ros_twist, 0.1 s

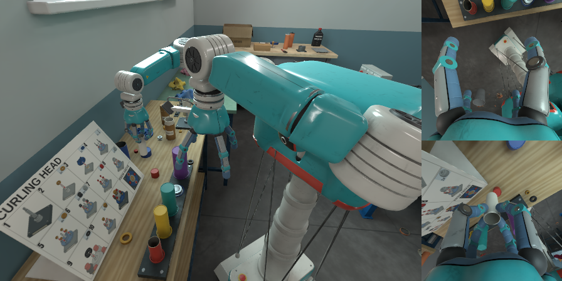R 485 -410 200, 0 0 -100, -85 53 0, 24, tips 0 -17 123, 18 0 123, 0 20 124, -19 0 123. L 418 -24 356, 0 0 -100, -1 -100 0, 126, tips 0 73 123, 73 0 123, 0 -73 123, -73 0 123. Base. Camera 619 308 663, -44 -70 -57, -85 52 2

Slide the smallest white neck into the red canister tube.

right_twist: {linear: {x: 0.059, y: 0.200, z: 0.002}, angular: {x: -0.02, y: 0.01, z: 0.33}}
right_gripper: {position: 0.009}
right_thumb: {thumb_x: 0.000, thumb_y: 0.000, thumb_z: 0.000}
right_index: {index_x: 0.000, index_y: 0.000, index_z: 0.000}
right_middle: {middle_x: 0.000, middle_y: 0.000, middle_z: 0.000}
right_ring: {ring_x: 0.000, ring_y: 0.000, ring_z: 0.000}
left_twist: {linear: {x: 0.000, y: 0.000, z: 0.000}, angular: {x: 0.00, y: 0.00, z: 0.00}}
left_gripper: {position: 0.126}
left_thumb: {thumb_x: 0.000, thumb_y: 0.000, thumb_z: 0.000}
left_index: {index_x: 0.000, index_y: 0.000, index_z: 0.000}
left_middle: {middle_x: 0.000, middle_y: 0.000, middle_z: 0.000}
left_ring: {ring_x: 0.000, ring_y: 0.000, ring_z: 0.000}
cmd_vel: {linear: {x: 0.000, y: 0.000}, angular: {z: 0.00}}
